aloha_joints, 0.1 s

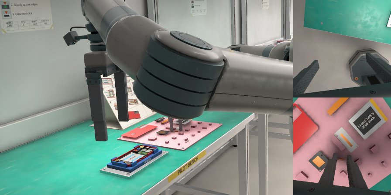R joints 84 64 -85 112 87 -90 118, 537 -382 14, 0 0 -100, -94 -35 0, 26. L joints 111 55 -85 108 -71 107 -123, 529 320 246, 0 0 -100, 0 -100 0, 128. Torso joints 587. Camera 233 1052 476, 27 -94 -22, -96 -27 -7
[1.938, 0.955, -1.479, 1.887, -1.237, 1.869, -2.148, 1.00, 1.458, 1.119, -1.486, 1.962, 1.516, -1.574, 2.057, 0.20, 0.587]

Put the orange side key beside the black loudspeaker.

[1.938, 0.955, -1.479, 1.887, -1.237, 1.869, -2.148, 1.00, 1.458, 1.118, -1.486, 1.961, 1.517, -1.574, 2.057, 0.10, 0.587]
